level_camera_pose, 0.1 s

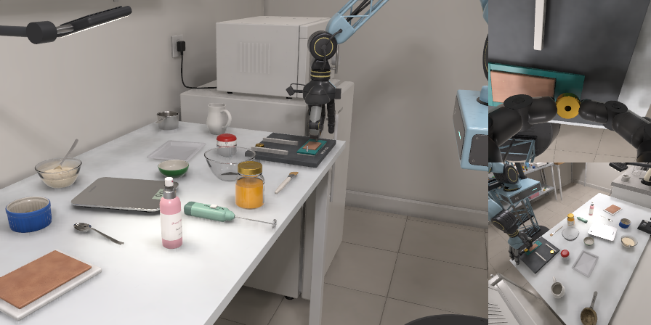R 231 446 1481, 0 100 0, 31 0 95, 21, tips 0 -25 157, 30 98 175, 0 19 160, -30 95 176. Camera 492, 0 34 94, 100 0 0
R558611620500600500531500595021t500500500i500500500m500500500r500500500

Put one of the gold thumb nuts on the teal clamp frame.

R558613620500600500531500595006t500503499i500498501m500494497
